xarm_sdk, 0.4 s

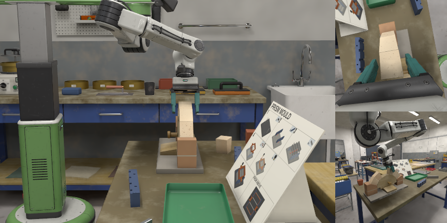R 497 -336 1017, -6 -44 -90, -99 13 0, 76. Base. Camera 244 -1806 1287, 12 98 -18, 99 -13 0
arm.set_servo_cartesian([497.0, -336.5, 1016.7, -179.8, -26.1, -97.7])
arm.set_gripper_position(690)
base.move(0.0, 0.0, 0.0)

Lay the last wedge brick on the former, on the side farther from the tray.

arm.set_servo_cartesian([498.9, -325.1, 1050.5, -179.8, -26.6, -98.2])
arm.set_gripper_position(572)
base.move(0.1, 0.2, 0.0)
